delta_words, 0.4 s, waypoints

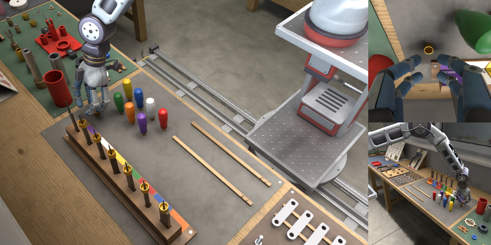R -279 732 652, -24 94 -24, 69 0 -72, 26, tips 18 -21 147, 18 21 146, -18 21 146, -18 -21 147. Camera 786, 0 78 63, 100 0 0

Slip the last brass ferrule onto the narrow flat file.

R down 23 tipaway 0 open 1t500501500i500500500m500500500r500501500
